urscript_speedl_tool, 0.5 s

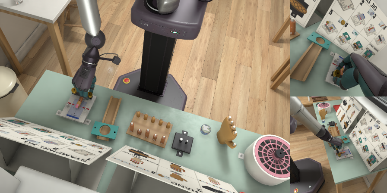R -165 888 563, 0 100 0, -39 0 -92, 10, tips 13 30 124, 16 64 125, 6 45 70, -10 42 62, -22 41 56. Base. Camera 942, 6 84 53, 100 -7 0

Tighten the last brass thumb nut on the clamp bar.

speedl(in_tool([0.000, 0.000, 0.000, 0.00, 0.00, 0.00]), a=5)
rq_move(217)
set_thumb([-0.027, -0.025, 0.006])
set_index([0.018, 0.023, 0.006])
set_middle([0.000, 0.000, 0.000])
set_ring([0.000, 0.000, 0.000])
set_little([0.000, 0.000, 0.000])
set_base([0.000, 0.000, 0.000])
